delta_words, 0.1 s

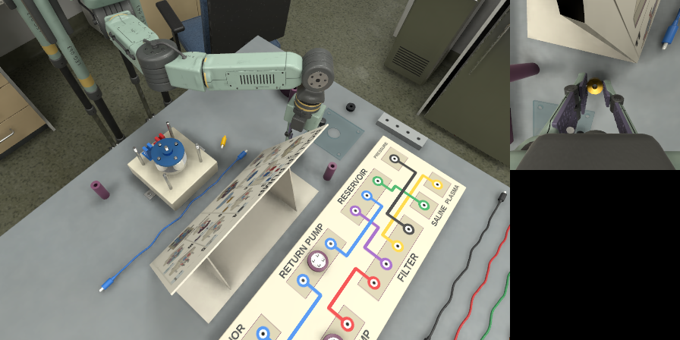R 129 744 480, -7 99 -14, -88 0 47, 26. Base. Camera 783, 2 88 47, 100 -3 0

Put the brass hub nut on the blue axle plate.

R right 1 up 49 away 7 ccw 1 close 26 B500500500
